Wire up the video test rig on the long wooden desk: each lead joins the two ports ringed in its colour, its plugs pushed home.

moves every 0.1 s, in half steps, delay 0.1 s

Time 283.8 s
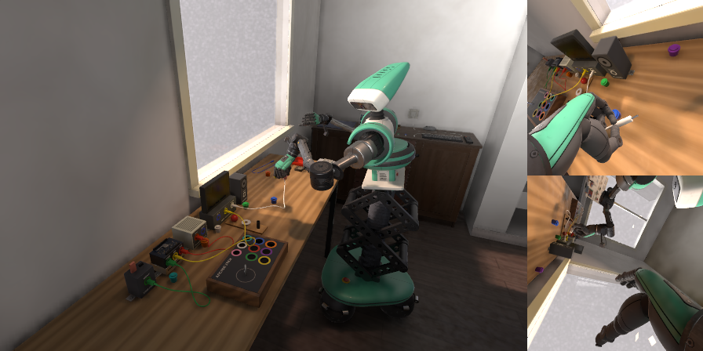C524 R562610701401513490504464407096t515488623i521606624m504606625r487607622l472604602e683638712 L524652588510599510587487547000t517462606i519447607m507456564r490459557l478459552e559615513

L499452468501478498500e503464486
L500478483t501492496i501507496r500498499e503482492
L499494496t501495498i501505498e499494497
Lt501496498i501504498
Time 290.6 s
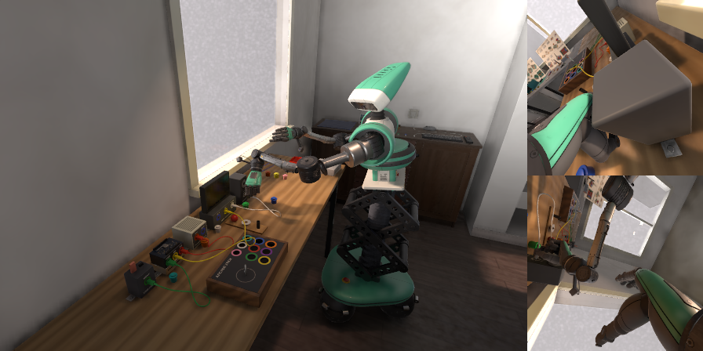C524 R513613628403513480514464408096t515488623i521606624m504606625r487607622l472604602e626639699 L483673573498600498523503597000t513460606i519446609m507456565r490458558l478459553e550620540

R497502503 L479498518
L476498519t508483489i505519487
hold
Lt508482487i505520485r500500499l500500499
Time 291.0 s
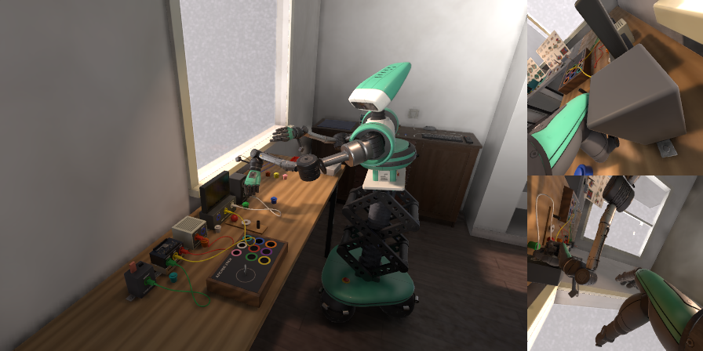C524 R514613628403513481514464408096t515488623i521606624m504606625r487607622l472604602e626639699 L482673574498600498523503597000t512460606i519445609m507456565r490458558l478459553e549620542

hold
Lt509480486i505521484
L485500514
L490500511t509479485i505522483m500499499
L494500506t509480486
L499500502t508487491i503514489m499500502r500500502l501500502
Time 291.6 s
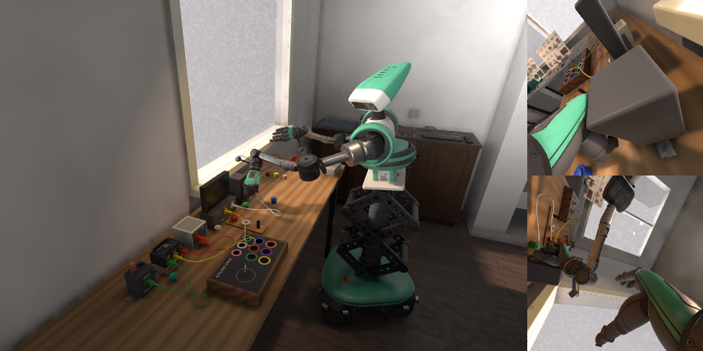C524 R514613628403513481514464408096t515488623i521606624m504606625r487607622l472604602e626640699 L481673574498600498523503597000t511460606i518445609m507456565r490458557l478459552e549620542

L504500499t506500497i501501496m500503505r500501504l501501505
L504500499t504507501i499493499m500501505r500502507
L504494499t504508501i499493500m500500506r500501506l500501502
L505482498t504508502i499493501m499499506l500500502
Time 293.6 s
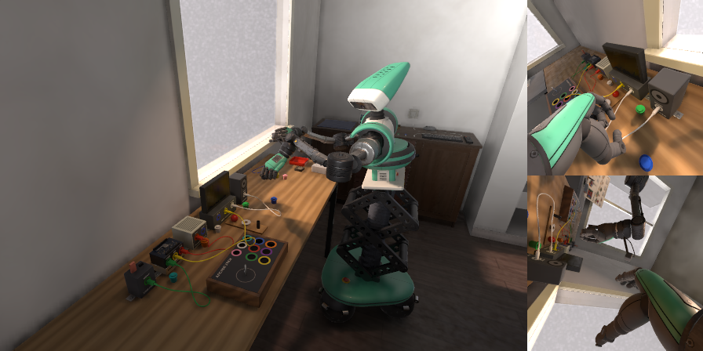C524 R513614628403513481514464408096t515488623i521606624m504606625r487607622l472604602e626639699 L505642563482597518570500571010t518471607i518435608m506457574r490460566l479460559e571600497

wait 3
E496500
E476500
E445500
E414500
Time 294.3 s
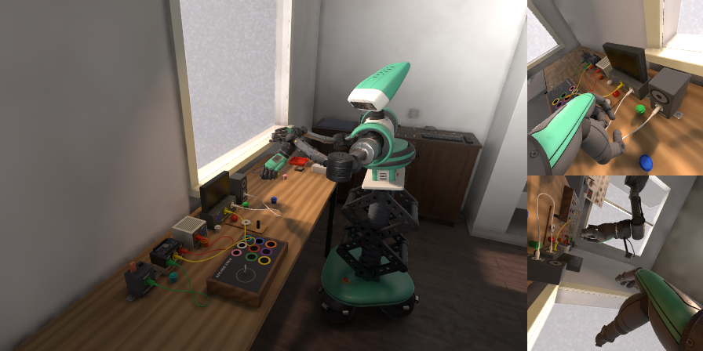C524 R513614628403513481514464408096t515488623i521606624m504606625r487607622l472604602e626639699 L505642563482597518570500571010t518471607i518435608m506457574r490460566l479460559e571600497

E396500
E399500
E422500
hold
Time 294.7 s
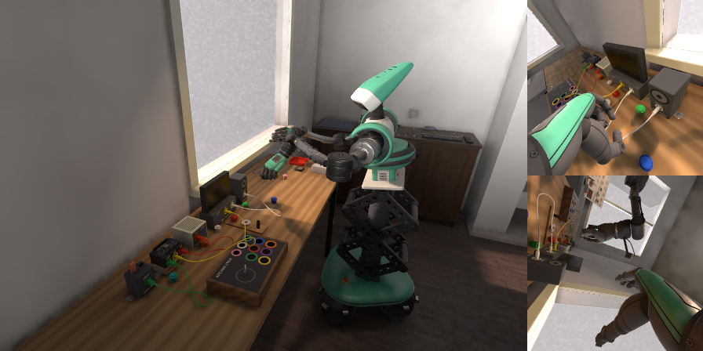C524 R513614628403513481514464408096t515488623i521606624m504606625r487607622l472604602e626639699 L505642563482597518570500571010t518471607i518435608m506457574r490460566l479460559e571600497

hold
hold
hold
hold
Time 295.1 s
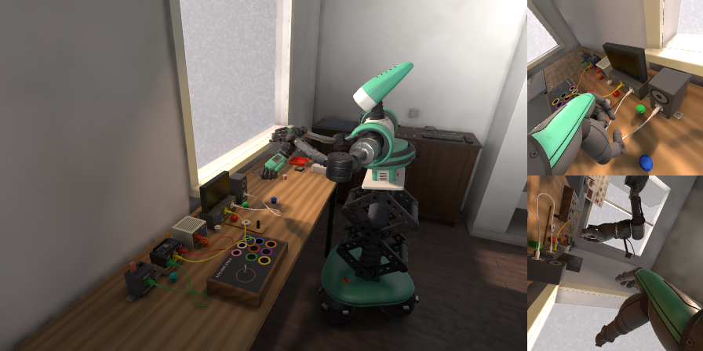C524 R513614628403513481514464408096t515488623i521606624m504606625r487607622l472604602e626639699 L505642563482597518570500571010t518471607i518435608m506457574r490460566l479460559e571600497

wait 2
B501497497
B504486485
B508470468
B512457453
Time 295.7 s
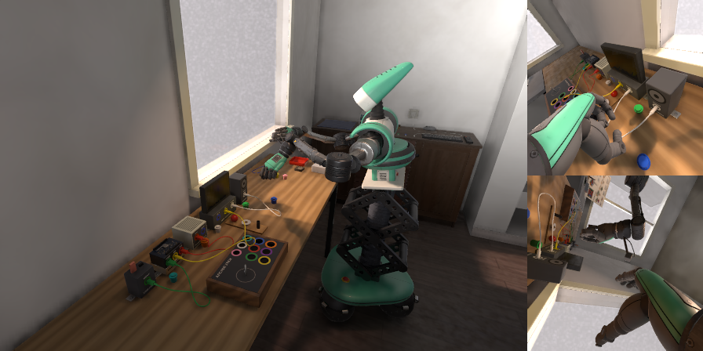C524 R514614632402513482512465407096t515488623i521606624m504606625r487607622l472604602e628639701 L505642567482596519572499570010t518471607i518435608m506457574r490460566l479460559e570600501

L504496515496500501500 B513452447
B512454450
L500498496 B510464460
B506479476
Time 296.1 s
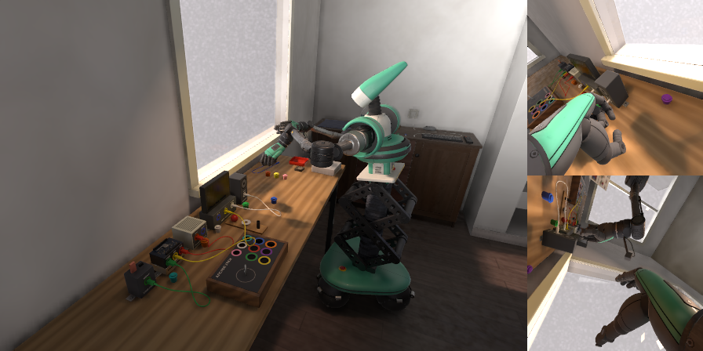C524 R525614675401513497498463407096t515488623i521606624m504606625r487607622l472604602e648639724 L507642612485597520581501558010t518471607i518435608m506457574r490460566l479460559e561600534

hold
hold
hold
hold
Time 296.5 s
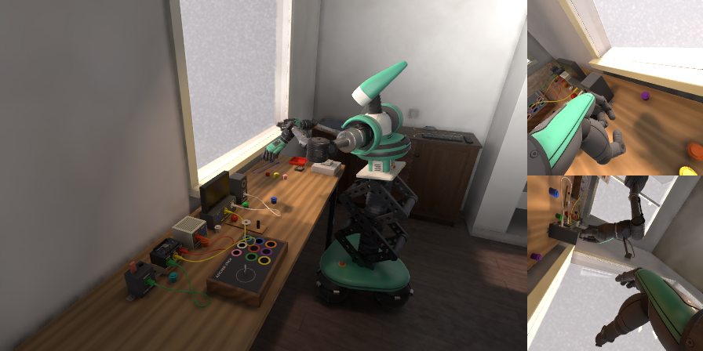C524 R529614683401513501495464407096t515488623i521606624m504606625r487607622l472604602e654639729 L508642621485597521583500555010t518471607i518435608m506457574r490460566l479460559e559600543

hold
hold
hold
hold
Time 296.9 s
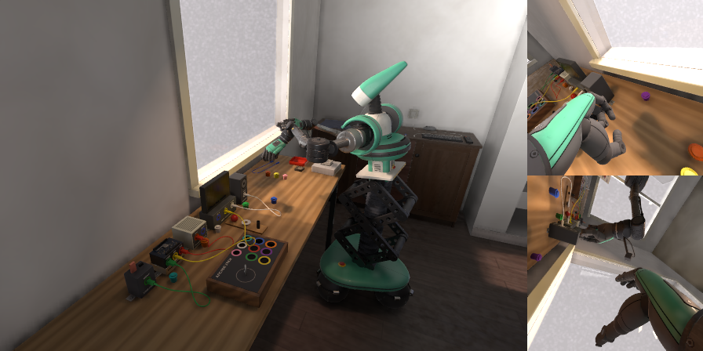C524 R529614685401513501494464407096t515488623i521606624m504606625r487607622l472604602e654639730 L508642622485597521583501555010t518471607i518435608m506457574r490460566l479460559e559600543

hold
hold
R513498514501500497500 L502502519497508499500t500499499i500502499
R530496530502500495500 L504506542496518497500t500495498i500504498m500500498r500500499l500500499
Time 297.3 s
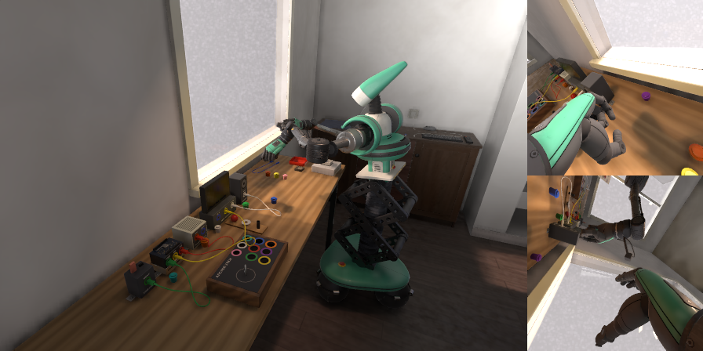C524 R529614684401513501494464407096t515488623i521606624m504606625r487607622l472604602e654639730 L508642622485597521583500555010t518471607i518435608m506457574r490460566l479460559e559600543

R553494552501500493500 L508510574495532498500t500498499i500502499m500500499r500500499l500501500
R571494570501500488500 L512512600492544497500t500496499i500504499m500500498r500500498l500500499
R581492583501500488500e585480539 L513514616491550495500t500501501i500499501m500500501r500500501l500500501
R585492586502502490500 L513516622492552497500r500500501
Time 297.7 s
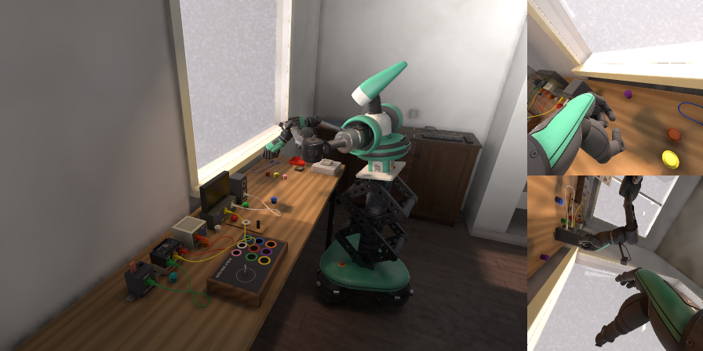C524 R540613694402519501492466406096t515488623i521606624m504606625r487607622l472604602e665637736 L510644637492598519594501535005t518468605i518438607m506457573r490460565l479461559e553602552

R587494585501504493500 L513518622495552498500e469508579
R588492582500504496500 L513518622495550498500
R588492582499504498500 L513516622496548500500
R587494585500504500500e590488495 L516516623498546501500
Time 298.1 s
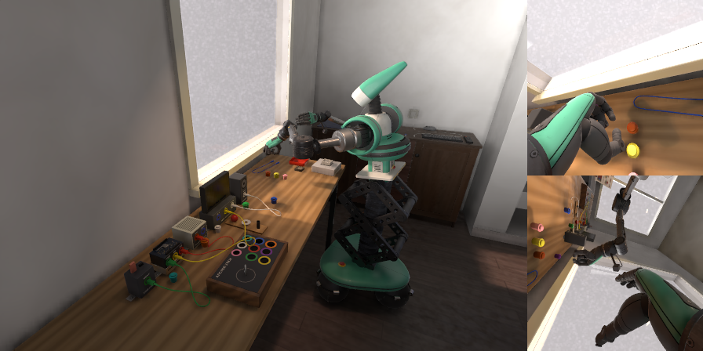C524 R558612713403524504488467406096t515488623i521606624m504606625r487607622l472604602e685634741 L512648663502599514600499497007t518469606i518437608m506457574r490460566l478461559e546605570

R585496586500504504500e587490488 L515518621499544503500
R584494584500506509500 L514520617499542503500
R583496582499506512500 L511530603499536503500
R578496576498506514500 L509540584500526504500
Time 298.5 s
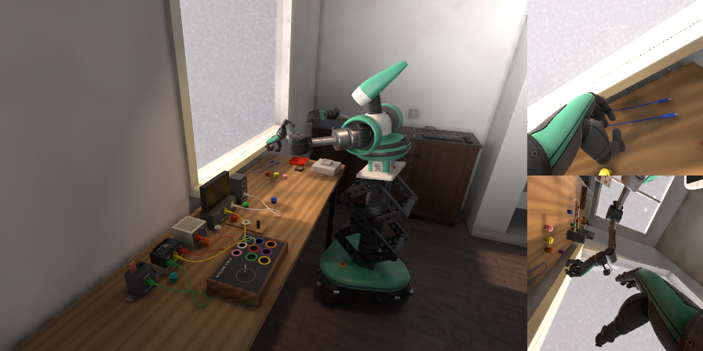C524 R579610734402520508486466407096t515488623i521606624m504606625r487607622l472604602e707634736 L516653692505599509592499461007t518469606i518437608m506457574r490460566l478461559e544608594

R559498559499506512500 L506556559502514504500e508518549
R539498539499504507500 L505564538
R518500520 L501552522
R505500506 L502534513
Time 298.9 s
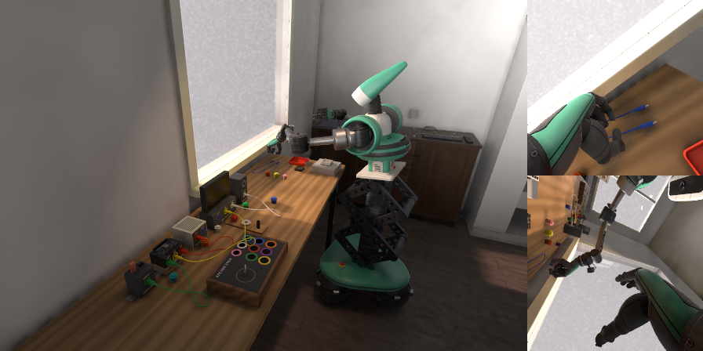C524 R590610744401513511485464408096t515488623i521606624m504606625r487607622l472604602e712637732 L517664703505600509588500453007t518469606i518437608m506457574r490460566l478461559e546611602

L501516506
hold
hold
L499500498
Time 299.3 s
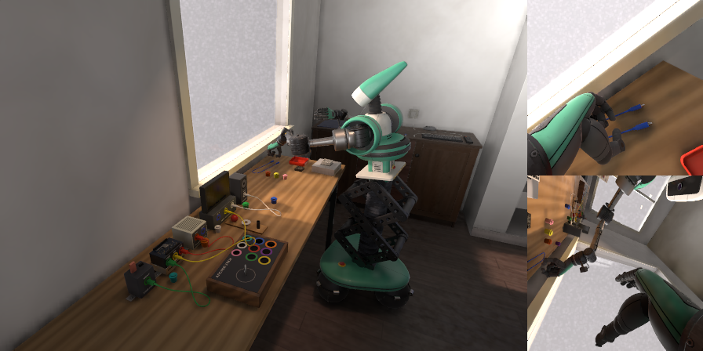C524 R591610745401513511485464408096t515488623i521606624m504606625r487607622l472604602e712637732 L517668705504599509588500453007t518469606i518437608m506457574r490460566l478461559e547614604

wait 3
L500498500
hold
hold
L503516507499504498500
L508534516499506498500
L511552519500506500500
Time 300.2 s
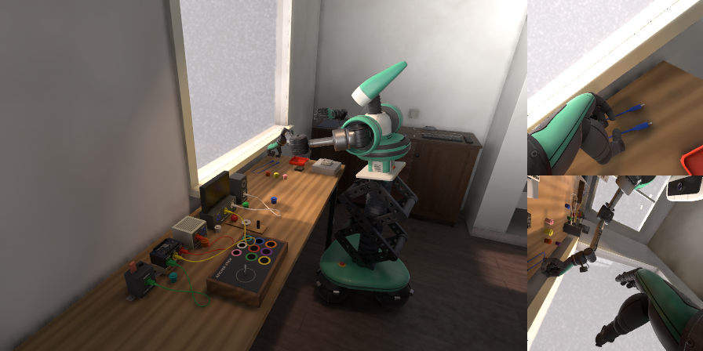C524 R591610745401513511485464408096t515488623i521606624m504606625r487607622l472604602e712637732 L517669706505599509588500452007t518469606i518437608m506457574r490460566l478461559e547614605

L511558519502506499500
L505550511502504499500
L502538504
L502526499e504504505
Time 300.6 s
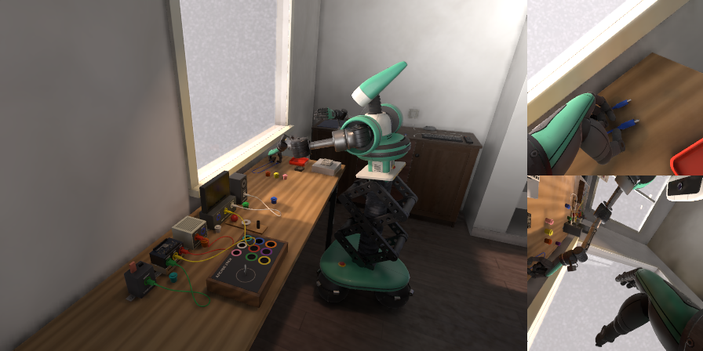C524 R591610745401513511485464408096t515488623i521606624m504606625r487607622l472604602e712637732 L519681710506599509586499449007t518469606i518437608m506457574r490460566l478461559e549619608

L502514499
hold
hold
Li499500501
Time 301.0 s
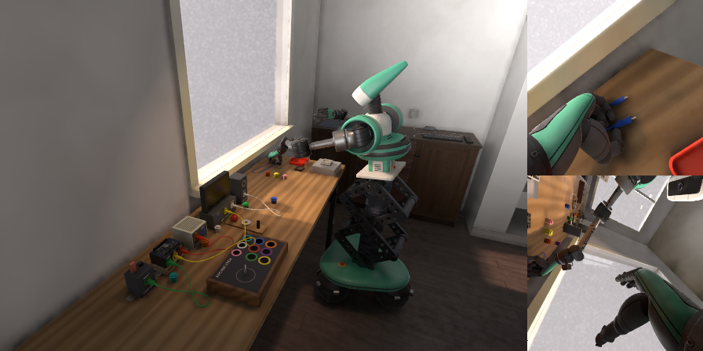C524 R591610745401513511485464408096t515488623i521606624m504606625r487607622l472604602e712637732 L519684710506599509586500449007t518469606i518437607m506457574r490460566l478461559e550620609

Lt499501501
Li499499501
hold
L499502498i499499501
L498502496498502501500
L498500496t500498500i500502501
L498502496t500495500i500504500
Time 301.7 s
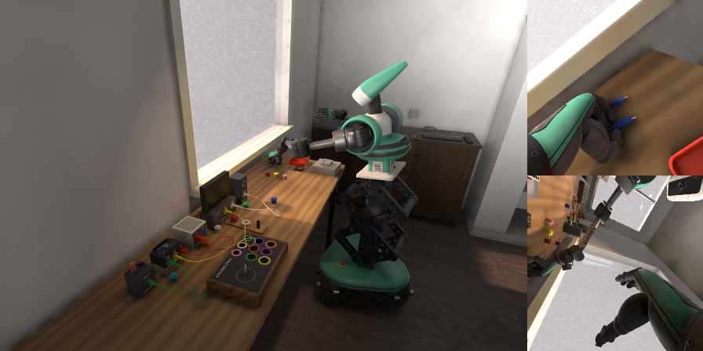C524 R591610745401513511485464408096t515488623i521606624m504606625r487607622l472604602e712637732 L519684709505599509585500448006t517469606i518438608m506457574r490460566l478461559e550620609

L501506497i500505500
L501506497i500505500
L501506497i500504500
Lt500499500i500504500
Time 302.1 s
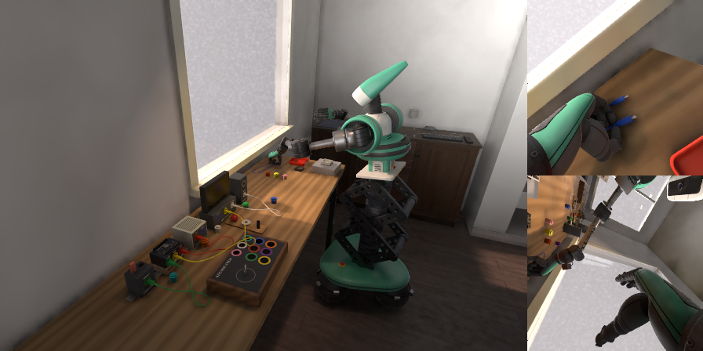C524 R591610745401513511485464408096t515488623i521606624m504606625r487607622l472604602e712637732 L519684709505599509585500448000t517464606i519443607m506457574r490460566l478461559e550620609

Lt500498500i500504500
L502504499i500504501
L502500499t500501500i500501500
L502488499t501496498i501504498m500500498r500500498l500500499
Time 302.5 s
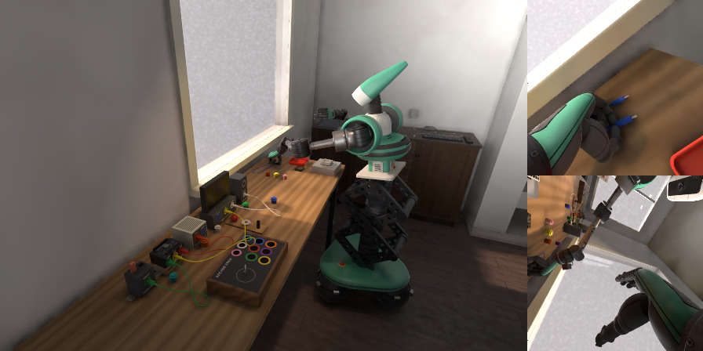C524 R591610745401513511485464408096t515488623i521606624m504606625r487607622l472604602e712637732 L519684709505599509585500448000t517464606i519445608m506457574r490460566l478461559e550620609

L499472498t501491495i502508495m500500497r500500497l501500497
L494446492502500499500t501492496m500500497r500500497
L491426480504498498500t500496498i500504498m500500497r500500497l501499497
L482402462506496499500t500497499m500500497r500500497e478458453
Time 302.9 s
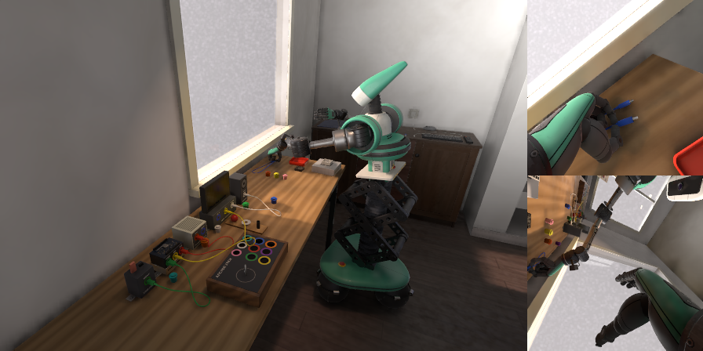C524 R591610745401513511485464408096t515488623i521606624m504606625r487607622l472604602e712637732 L518676708506599510585500448000t518462605i520447607m506457571r490460563l479461557e549618607

L473384448506492499500m500500497r500500497l500500498
L469376439510490498500t501495498i501505498m500500497r500500497l500500498
L469374435514488498500t501494497i501506497m500500497l500500498
L470374437517486499500t501492496i501507496m500500497r500499497l500499498e494458427
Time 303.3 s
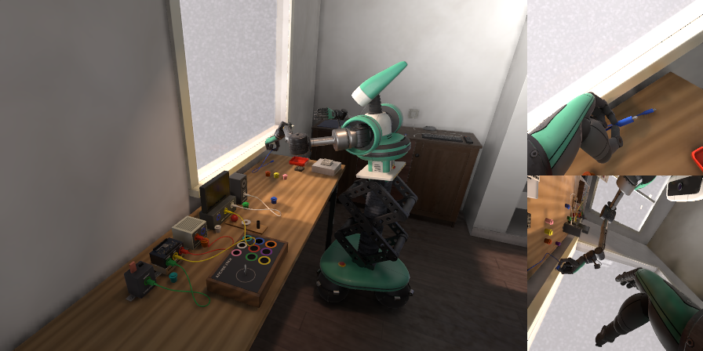C524 R591610745401513511485464408096t515488623i521606624m504606625r487607622l472604602e712637732 L513651697505598517589503454000t518463606i519447608m507457567r490460560l479460554e544609594

L474374450519486498500t501491496i502508496m500500497l500499498e499460441
L488376488525488497500t501490495i502508495m500499498e499468474
L504382527530490497500r500499499l500499499e498474505
L514384558532494498500t501492496i498507495m500499499l500499499e498476528
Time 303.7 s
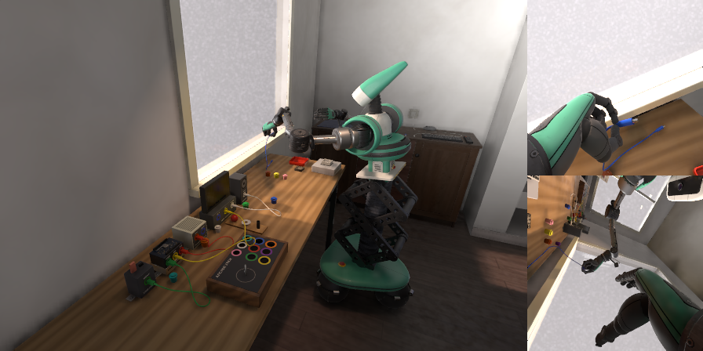C524 R591610745401513511485464408096t515488623i521606624m504606625r487607622l472604602e712637732 L509624691504594534593509463000t517461606i523447608m507456564r490459557l478459552e544601582

L521384572533496500500t501496498i497504498m500499499e498476547
L524386575535496499500r499499499e500478551
L523386571535494499500t502497498i501504498m500500501e502476552
L518382558534494497500r500499501l501501501e505474548
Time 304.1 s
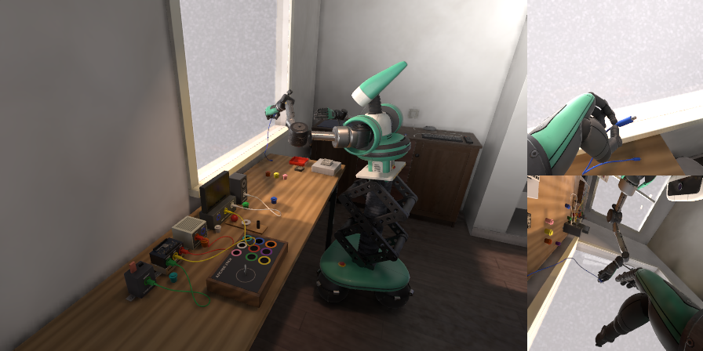C524 R591610745401513511485464408096t515488623i521606624m504606625r487607622l472604602e712637732 L514596709503580559594518471000t517462606i519447608m507455563r490458556l478458551e544594594

L517380545534494497500t501496498m500501502e506472537
L515382533534494497500e507470528
L514392520530494497500t501495498i501505497
R500498500 L512406497523494498500m500499499r500500499
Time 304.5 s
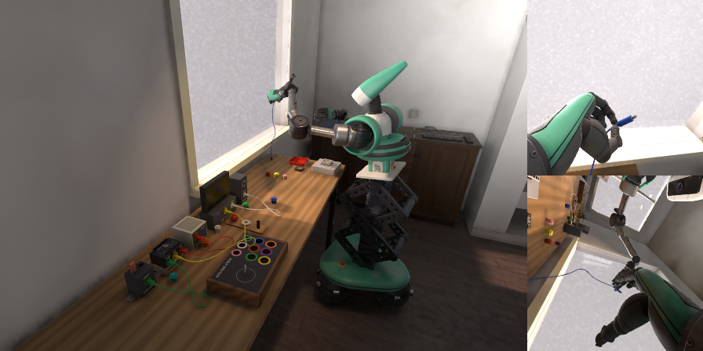C524 R591610745401513511485464408096t515488623i521606624m504606625r487607622l472604602e712637732 L518570717502564577596521480000t517462606i519447608m507456565r490457557l479459552e545588601

L511428477518494496500
L513446458514496496500t501496498
L515458447510496498500
L518462434509494496500e497492451
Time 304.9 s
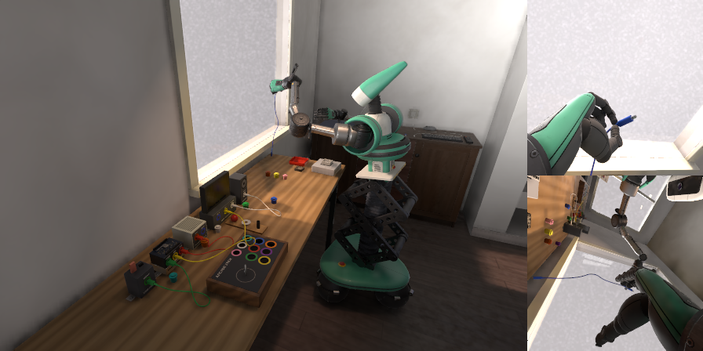C524 R591610745401513511485464408096t515488623i521606624m504606625r487607622l472604602e712637732 L521556709501555583597521486000t517462606i520447608m507455564r490457557l479459552e545586596

L523460423511494495500t501495498l500499499e498494439
L527450408513494494500e501494431
L528442396514492491500i500506497m500500499
L529444393514492491500t501493497i500507496
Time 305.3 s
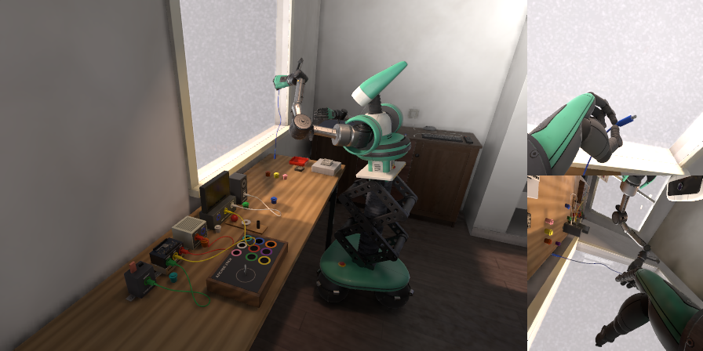C524 R591610745401513511485464408096t515488623i521606624m504606625r487607622l472604602e712637732 L526546690498546589598517493000t517462606i519447608m507455563r490457557l478458551e545585582

L530456400512492492500i501507496
L525468413508492494500
L520476426506494495500t502492496m500500501l500501501
L519480433506496495500i502508495
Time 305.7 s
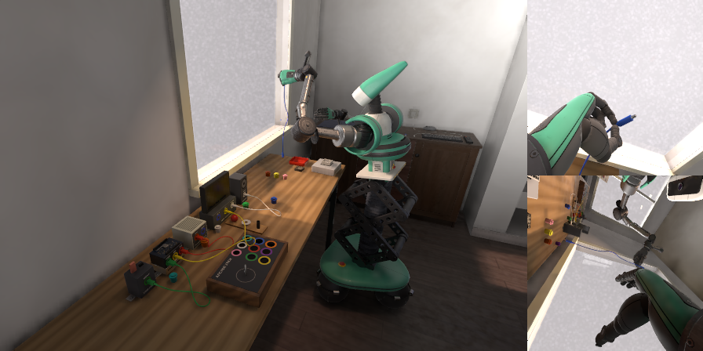C524 R591610745401513511485464408096t515488623i521606624m504606625r487607622l472604602e712637732 L531538673495540591599513500000t517462606i519447608m507455563r490457557l478458551e546585572

L517484439505496496500t502491495
L515486453504496498500i501509494e512498464
L510490469504496498500t501493496i499507496
L504496485t500496498i497504498
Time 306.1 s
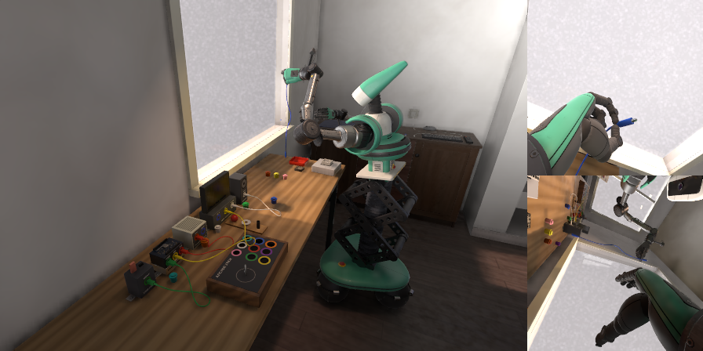C524 R591610745401513511485464408096t515488623i521606624m504606625r487607622l472604602e712637731 L535535660492536593599511504000t517462606i522448608m507455564r490457557l478459552e550585562

L500500496m500501501r500500501
Lt501496498
hold
hold
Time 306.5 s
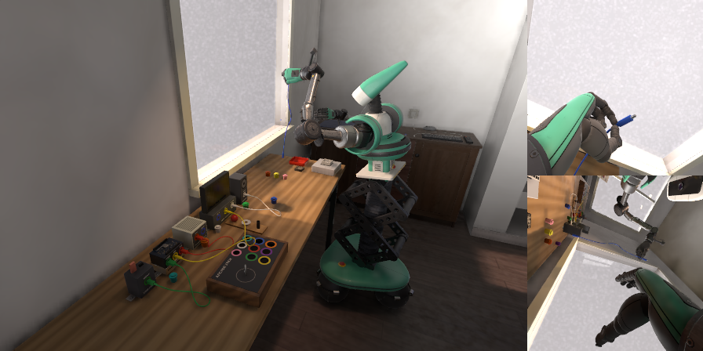C524 R591610745401513511485464408096t515488623i521606624m504606625r487607622l472604602e712637731 L535535660492536593599510504000t517462606i519447608m507456564r490457557l478459552e550585561

hold
hold
hold
hold
